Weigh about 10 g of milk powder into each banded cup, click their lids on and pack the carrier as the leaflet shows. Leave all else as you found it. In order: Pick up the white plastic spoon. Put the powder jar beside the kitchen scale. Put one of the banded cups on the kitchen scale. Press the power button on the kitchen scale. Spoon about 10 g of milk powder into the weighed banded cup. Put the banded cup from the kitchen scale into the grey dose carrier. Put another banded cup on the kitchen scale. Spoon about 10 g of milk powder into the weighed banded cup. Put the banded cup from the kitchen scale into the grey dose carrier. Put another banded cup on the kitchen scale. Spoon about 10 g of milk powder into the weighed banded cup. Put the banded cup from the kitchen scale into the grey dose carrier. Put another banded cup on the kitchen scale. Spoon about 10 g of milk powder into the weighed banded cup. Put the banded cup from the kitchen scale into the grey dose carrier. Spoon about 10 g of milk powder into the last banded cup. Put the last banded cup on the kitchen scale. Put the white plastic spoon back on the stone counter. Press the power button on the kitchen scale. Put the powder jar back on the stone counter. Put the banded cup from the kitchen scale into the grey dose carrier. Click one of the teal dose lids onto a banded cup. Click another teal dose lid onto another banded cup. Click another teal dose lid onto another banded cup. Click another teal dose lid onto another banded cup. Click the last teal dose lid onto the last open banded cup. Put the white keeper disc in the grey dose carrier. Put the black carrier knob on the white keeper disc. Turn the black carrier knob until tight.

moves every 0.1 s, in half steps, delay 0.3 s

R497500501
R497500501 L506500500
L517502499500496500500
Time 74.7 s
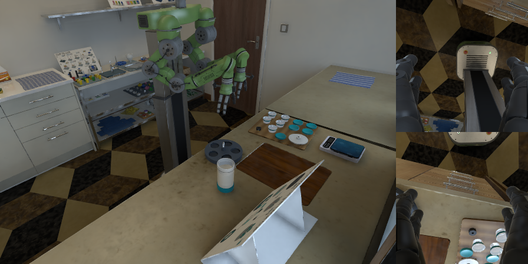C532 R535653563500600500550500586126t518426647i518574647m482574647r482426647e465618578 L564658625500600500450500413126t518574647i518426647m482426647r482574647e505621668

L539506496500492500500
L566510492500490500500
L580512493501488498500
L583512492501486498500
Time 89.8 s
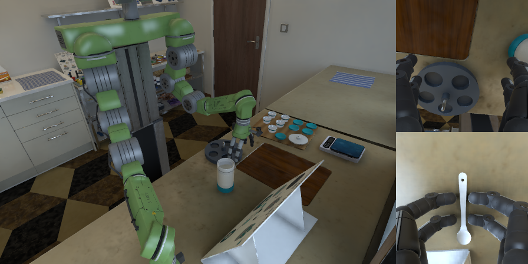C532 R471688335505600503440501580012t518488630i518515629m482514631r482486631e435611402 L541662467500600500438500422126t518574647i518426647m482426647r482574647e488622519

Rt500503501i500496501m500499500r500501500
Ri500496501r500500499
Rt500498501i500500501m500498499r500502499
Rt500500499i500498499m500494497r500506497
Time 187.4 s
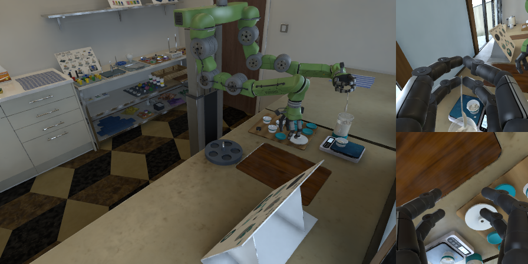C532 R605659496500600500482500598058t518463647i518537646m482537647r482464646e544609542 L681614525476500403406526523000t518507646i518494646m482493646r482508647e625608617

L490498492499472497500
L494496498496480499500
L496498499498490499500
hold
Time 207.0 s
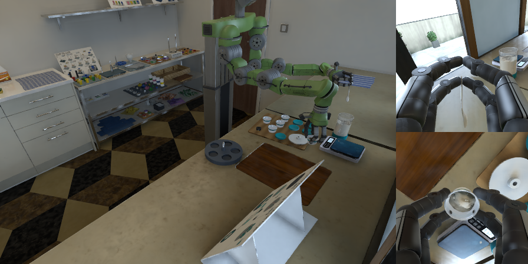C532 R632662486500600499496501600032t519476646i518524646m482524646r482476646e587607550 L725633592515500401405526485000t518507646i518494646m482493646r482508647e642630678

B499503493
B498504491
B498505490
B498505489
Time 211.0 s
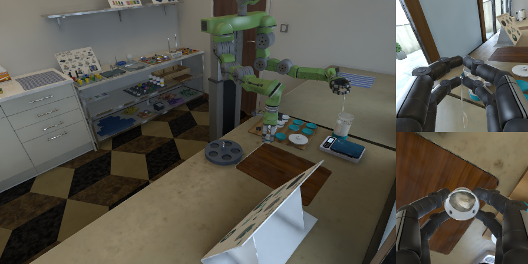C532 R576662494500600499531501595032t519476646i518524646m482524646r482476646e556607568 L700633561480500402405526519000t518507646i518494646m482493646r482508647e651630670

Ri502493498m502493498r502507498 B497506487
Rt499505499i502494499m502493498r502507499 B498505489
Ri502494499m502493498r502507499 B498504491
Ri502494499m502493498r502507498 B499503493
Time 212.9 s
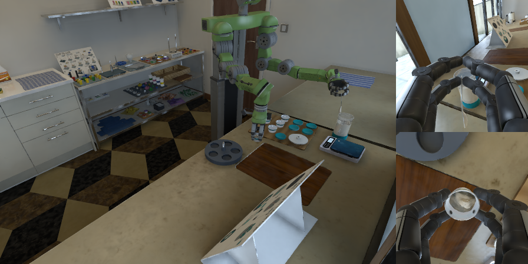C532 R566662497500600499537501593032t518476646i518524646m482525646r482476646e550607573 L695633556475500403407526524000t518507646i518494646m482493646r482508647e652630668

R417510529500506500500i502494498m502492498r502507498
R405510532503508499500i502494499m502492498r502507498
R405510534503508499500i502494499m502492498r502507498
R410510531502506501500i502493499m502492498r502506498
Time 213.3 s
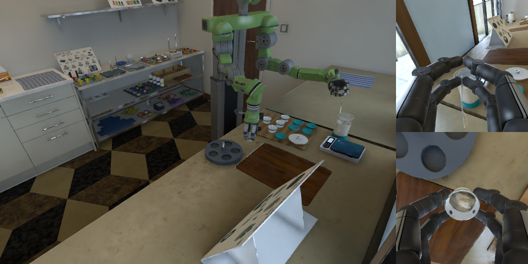C532 R554664501500600499540501592032t518476646i518524646m482525646r482476646e544613578 L695633556475500403407526525000t518507646i518494646m482493646r482508647e652630668

R423508527502506501500i502493498m502492498r502506498
R445504520i502493498m502492498r502506498
R468502513i502493498m502492498r502507499
R487500506t500505498i502494499m502493498r502507499
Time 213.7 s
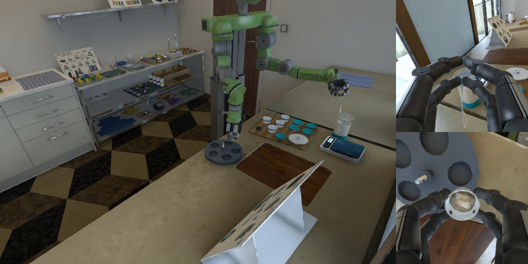C532 R534666507501600500544500590032t518476646i518524646m482525646r482476645e534617584 L695633556475500403407526525000t518507646i518494646m482493646r482508647e652630668

Ri502494499m502493498r502507499
Ri502494498m502493498r502507498
Ri502493498m502493498r502507498
R501504504i502493498m502492498r502507498
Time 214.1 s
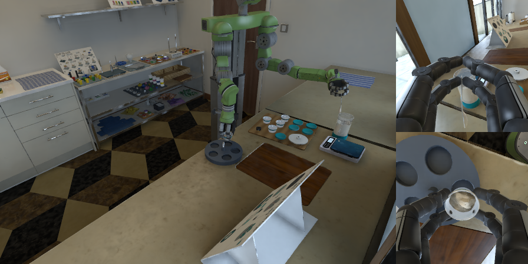C532 R530667509500600500545500589032t518476646i518524646m482525646r482476646e533618585 L695633556475500403407526524000t518507646i518494646m482493646r482508647e653630668

R501514504i502493499m502492498r502507499
R501524503500502500500i502494499m502492498r502507499
R501532503i502494499m502493498r502507499
R501532503497500501500i502493499m502493498r502507498
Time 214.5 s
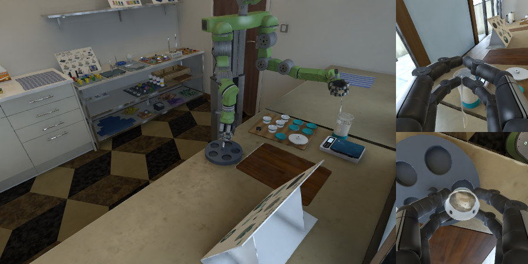C532 R530668509500600500545500589032t518477646i518524646m482524646r482476646e533619585 L695633556475500403407526524000t518507646i518494646m482493646r482508647e652630668

R501528504i502493499m502493498r502507498
R501524504i502493498m502492498r502507498
R501520503i502493498m502492498r502506498
R499514502t500502499i501496499m501496499r501504499
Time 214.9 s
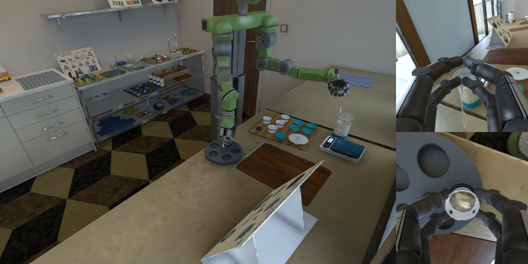C532 R531675509500600500545500589032t518477646i518524646m482525646r482476646e533623586 L695633556475500403407526524000t518507646i518494646m482493646r482508647e652630668

Rt500501500i500499500m500499500r500501500
R499504502t500499500i500501500m500501500r500499500
Rt500499500i500502500m500502500r500499500
Rt500498500i500503500m500503500r500498500
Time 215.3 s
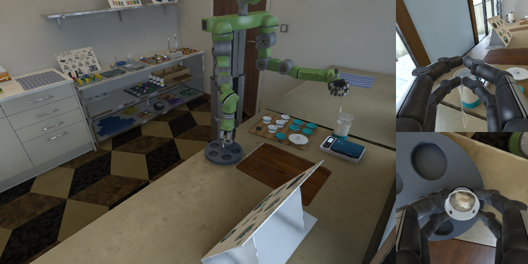C532 R531678509500600499545501589033t519475646i518524646m482525646r482475646e533625586 L695633557475500403407526524000t518507646i518494646m482493646r482508647e652630668

Rt500498500i500504501m500504500r500497500
Rt500491500i500510501m500510501r500491501
Rt500490500i500512501m500511501r500489501
Ri500513501m500512501r500489501
Rt500498500i500510501m500510501r500491500
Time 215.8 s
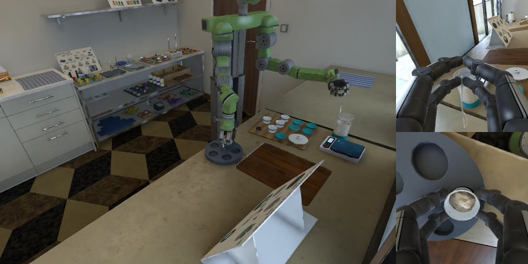C532 R531678509500600499545501589039t519472646i518526646m482528646r482472646e533625586 L695633556475500403407526524000t518507646i518494646m482493646r482508647e653630668

Ri500508501r500494500
Ri500505501
Rm500497500r500499500
Rm500495500r500501500
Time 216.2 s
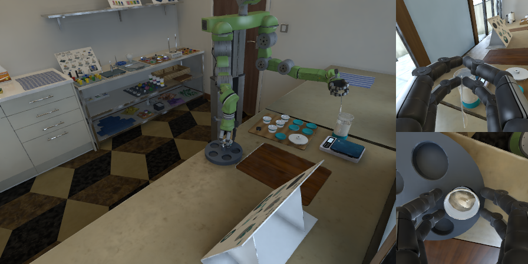C532 R531678509500600499545501589055t519465646i518536646m482539647r482462646e533625586 L695633557475500403407526524000t518507646i518494646m482493646r482508647e653630668

Rm500494500r500502501
R498498506i500504502r500503501
R498482506r500504501
R506460506i500498500r500504500
R520438511500496500500i500495499
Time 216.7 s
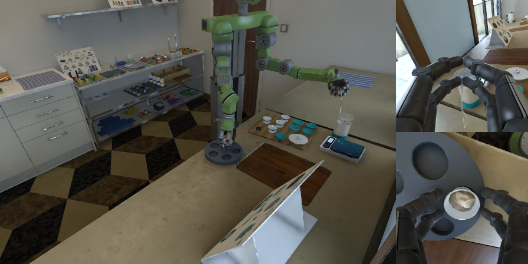C532 R531678509500600500545501589056t519465646i518537646m482537647r482461647e533625586 L695633557475500403407526524000t518507646i518494646m482493646r482508647e653630668

R543440523500490500500t500498501i500497499m500502500r500499500
R570466538500484500500r500499500
R590488547502478501500
R597498549503476499500e540500532 Le503502497
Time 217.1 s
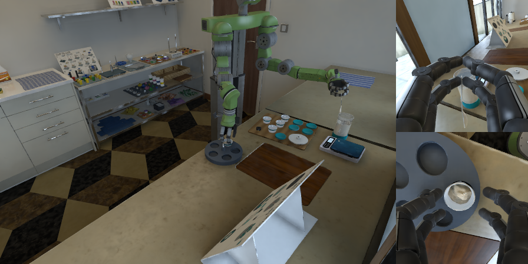C532 R534669510500600499543501590056t519465646i518537647m482535647r482465647e535620588 L695633556475500403407526524000t518507646i518494646m482493646r482508647e652630668

R597500549503476499500
R597500549503478499500
R596500549500478500500
R596498549500478500500
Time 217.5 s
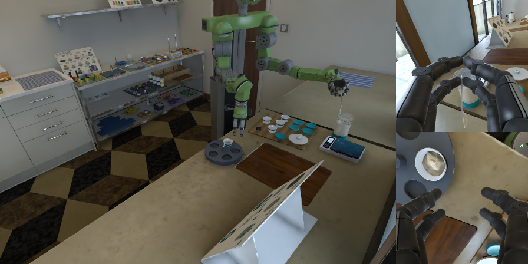C532 R553666519500600499529501596058t519463647i518537647m482536647r482464647e543621595 L695633556475500403407526524000t518507646i518494646m482493646r482508647e653630668

R596498549503478499500
R596498549503476499500
R594500548501476498500
R592498546501478498500
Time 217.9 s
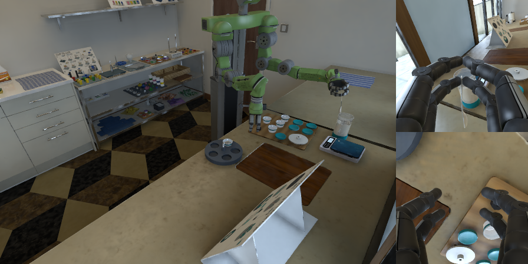C532 R574666529499600499512501599058t519463647i518537647m482536647r482464647e551622601 L695633557475500403407526524000t518507646i518494646m482493646r482508647e652630668

R578498539501482498500
R554500528501488498500
R530500518501492498500
R512498508
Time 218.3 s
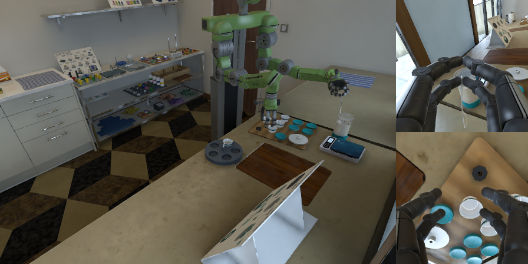C532 R595666539500600500495500600058t519463647i518537647m482536647r482464647e559623605 L695633557475500403406526524000t518507646i518494646m482493646r482508647e652630668

hold
hold
hold
hold
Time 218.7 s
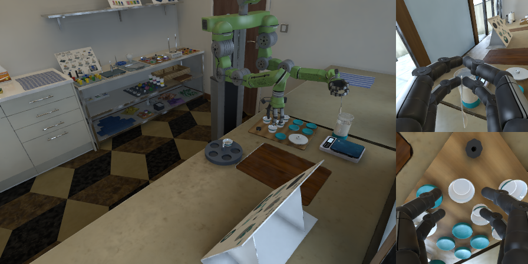C532 R601666542500600500490500599058t519463647i518537647m482536647r482464647e561623606 L695633557475500403406526524000t518507646i518494646m482493646r482508647e652630668

hold
R496500501
hold
hold
hold
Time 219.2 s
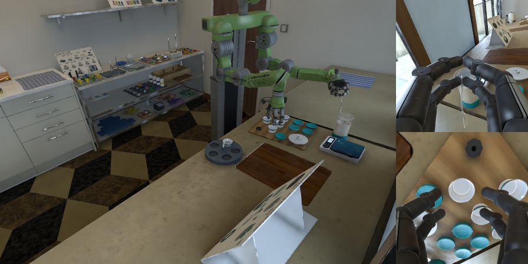C532 R601666542500600500490500600058t519463647i518537647m482536647r482464647e561623605 L695633557475500403406526524000t518507646i518494646m482493646r482508647e652630668

R497512501500496500500
R497526501500492500500
R495540503499490502500
R497546503500492500500
R497542501500496500500
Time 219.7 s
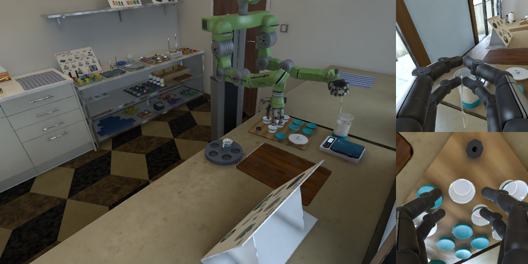C532 R601668542500600500488500599058t519463647i518537647m482536647r482464647e561624606 L695633557475500403406526524000t518507646i518494646m482493646r482508647e652630668

R497530501
R497516501
hold
hold
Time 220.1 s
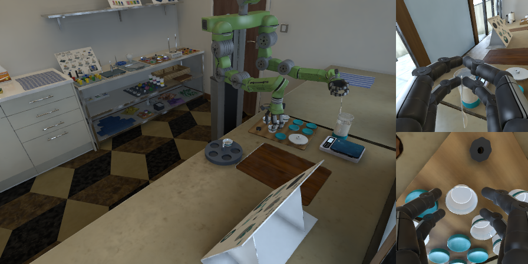C532 R600677542499600500483499599058t519463647i518537647m482536647r482464647e560629606 L695633557475500403406526524000t518507646i518494646m482493646r482508647e652630668

Rt500503500i500497500m500497500r500503500
Rt500509500i500491500m500491500r500509500
Rt500513500i500488500m500488500r500513500
Rt500512500i500488500m500488500r500511500
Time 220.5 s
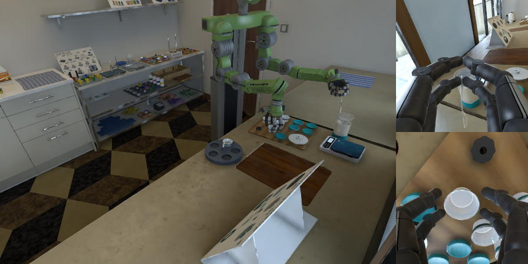C532 R600679542500600500484500599057t519464647i518536647m482536647r482464647e560630606 L695633557475500403406526524000t518507646i518494646m482493646r482508647e652630668

Rt500505498i500493498m500493498r500507498
Rt500507498i500489497m500489497r500511497
R499496502
R499488502t500507498m500491498r500510497
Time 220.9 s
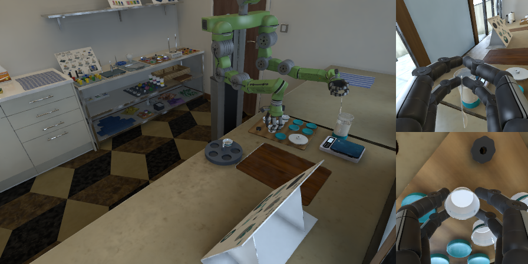C532 R600679542500600500484500599034t519475647i518526647m482525647r482475647e560630606 L695633557475500403406526524000t518507646i518494646m482493646r482508647e652630668

R497478501
R497464501
R497456501
R499460502
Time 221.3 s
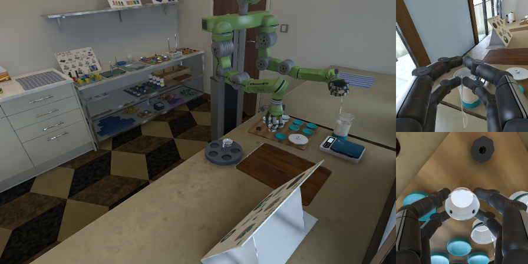C532 R600676542500600500483500599032t519477646i518524646m482524646r482476646e560629606 L695633557475500403406526524000t518507646i518494646m482493646r482508647e652630668

R499472502
R499486502
R497494501
hold
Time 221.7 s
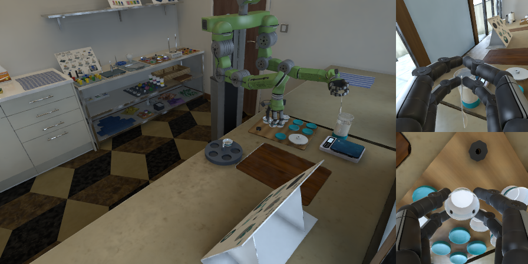C532 R600669542500600500484500599032t519477646i518524646m482524646r482477646e561624606 L695633557475500403406526524000t518507646i518494646m482493646r482508647e652630668

hold
R504496489501504498500
R513492473499510496500
R525486449497520495500
R536480430498528493500e530472441
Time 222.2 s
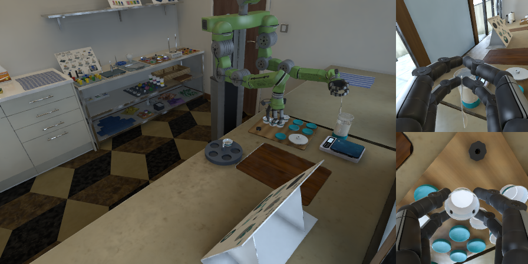C532 R601668541500600500484500599032t519477646i518524646m482524646r482477646e561623605 L695633557475500403406526524000t518507646i518494646m482493646r482508647e652630668

R542476417497532491500e532462430 Le503502499
R543474415497534489500
R542474417497534489500
R540474423497532489500
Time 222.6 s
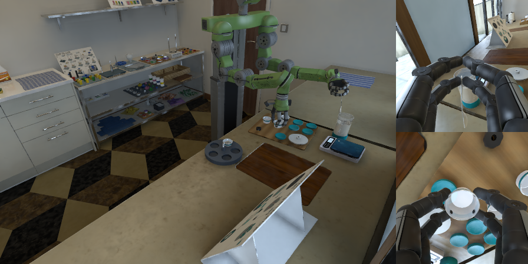C532 R607665529504600500500500600031t519477646i518524646m482524646r482477646e567618592 L695633557475500403406526524000t518507646i518494646m482493646r482508647e652631668

R530480442497526491500
R518486464496516492500
R508492484
R501496496497502497500
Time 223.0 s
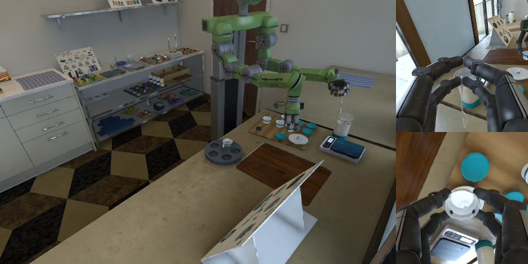C532 R616661511510600499524499597031t519477646i518524646m482524646r482477646e573606579 L695633556475500403406526524000t518507646i518494646m482493646r482508647e652631668

hold
hold
B501500501
B504497506
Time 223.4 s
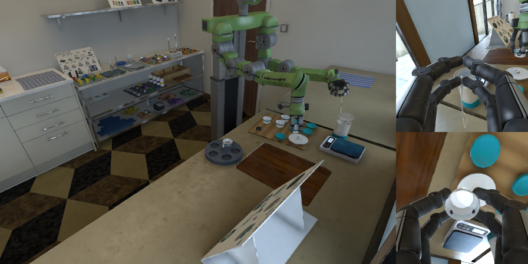C532 R618660508512599497529499596031t519477646i518524646m482524646r482477646e573605577 L695633557475500403406526524000t518507646i518494646m482493646r482508647e652631668

B509493513
R497500501 B509492514
hold
B501499502
